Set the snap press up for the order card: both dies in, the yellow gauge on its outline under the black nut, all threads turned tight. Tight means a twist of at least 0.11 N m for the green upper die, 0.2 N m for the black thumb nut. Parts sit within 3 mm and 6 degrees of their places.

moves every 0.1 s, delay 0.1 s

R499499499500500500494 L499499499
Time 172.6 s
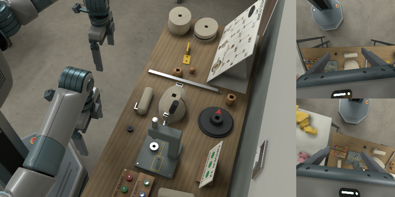C555 R457721371500600500524500597128e424675295 L460725457500600500524500597128e450677539

R497502500501503502500e499499499
R495506500502507505483e498495499
R490514500504515512500e496500494
R486522499507524518481e496513491
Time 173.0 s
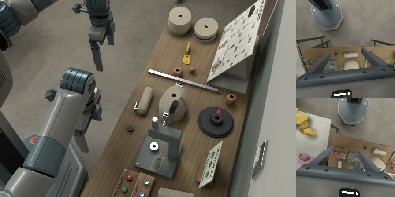C555 R456722371497600501528500596105e424674295 L461725457500600500524500597128e450677539

R482530500512532523500e492531482
R480536501516537526482e486543474
R479538501520539526500
R480538501523541525485
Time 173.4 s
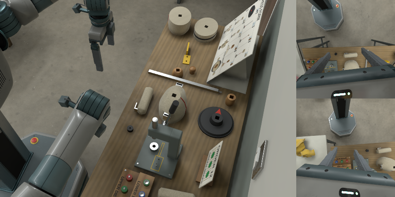C555 R451732371475595519559499581068e421680290 L461725457500600500524500597128e450677539

R482537501526541522500
R486537500528542519490
R492536497529543515500 L498499500
R499535495529544511494e421553454
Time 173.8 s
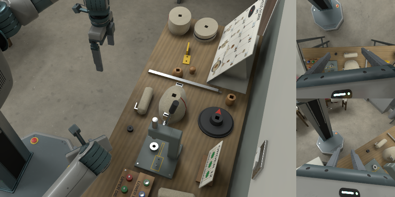C555 R446745372472577558589499545043e407699275 L461725457500600500524500597128e450677539

R506534492529544506500e417546460
R512532489529545502500
R519532486528546499500
R525531482526547496500
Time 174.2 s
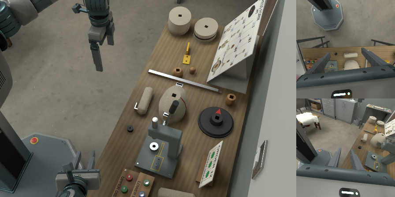C555 R448756369503551586600500496037e381716261 L460725457500600500524500597128e450677539

R528529481523546493500
R529527480519544491500
R528526481515542490500
R526525483510542491500e476536510
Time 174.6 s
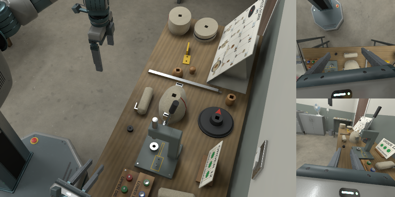C555 R457765363549527583586500449037e358728257 L460725457500600500524500597128e450677539

R524525485507542493500e487540516
R522527487503544496500e496548523
R519529489500544500500e501563535
R515529492498545505500e504578551
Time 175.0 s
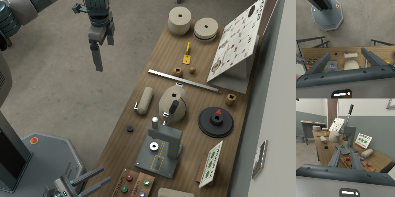C555 R465774358584516552553501415037e351740262 L460725457500600500524500597128e450677539

R512530494497545510500e506591570
R509531496497546514500e515592586
R507531497498545517500e526584596
R505528499500543517500e535569598
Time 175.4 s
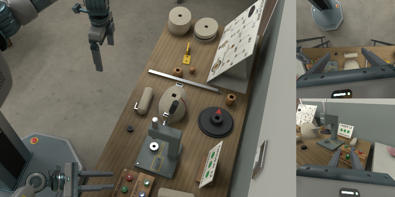C555 R469784355596527506506501400037e353766280 L460725457500600500524500597128e450677539

R503522501501535514500
R501515503502526510500
R501506502501515505500
R500502501
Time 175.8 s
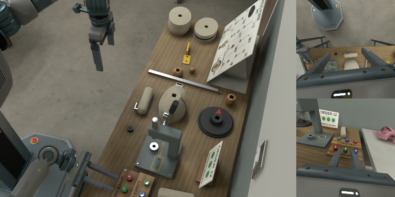C555 R470791355587541471468500405037e362784306 L461725457500600500524500597128e450677539

hold
R500499500500501500500
hold
hold
